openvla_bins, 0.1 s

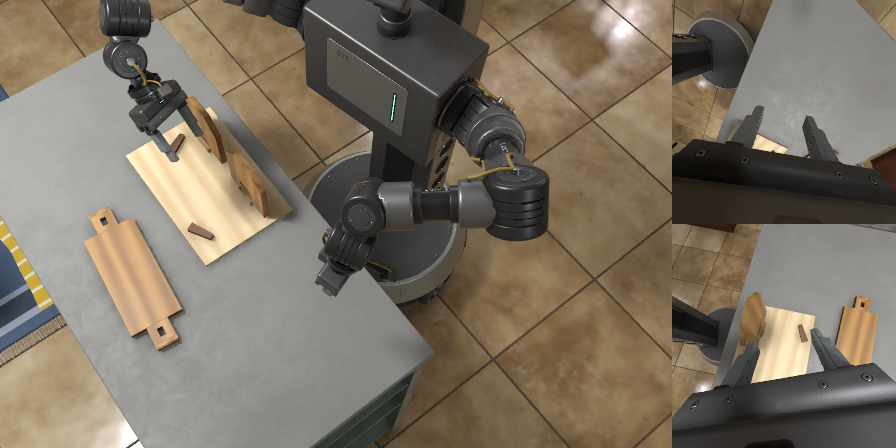R -312 -166 1534, 44 73 53, -50 69 -52, 72. L 4 102 1438, -10 33 94, -56 76 -33, 56. Base. Camera 1544, 1 -44 -90

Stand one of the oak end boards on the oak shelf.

112 131 129 127 150 142 167 123 121 131 125 135 154 129 128 128 128
